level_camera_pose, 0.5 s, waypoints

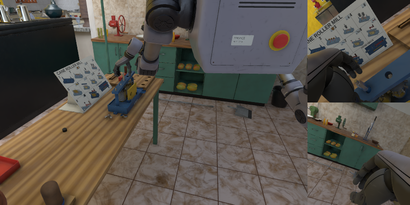R 584 325 1005, -14 92 38, 42 -29 86, 14, tips 15 32 124, 22 61 125, 5 61 125, -11 40 66, -27 38 60. L -194 434 1187, 7 100 4, 96 -6 -26, 58, tips 15 -10 125, 24 -83 125, 5 -83 125, -14 -84 122, -36 -84 110. Base. Camera 645, 0 48 88, 100 -1 0
R646581501486592538542471586014t500500500i500500500m500500500r500500500l500500500 L452609547507600504596494474058t500500500i500500500m500500500r500500500l500500500 B500500500

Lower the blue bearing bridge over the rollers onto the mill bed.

Rl500500499 L452607547510599504596491474058i500500501m500499500
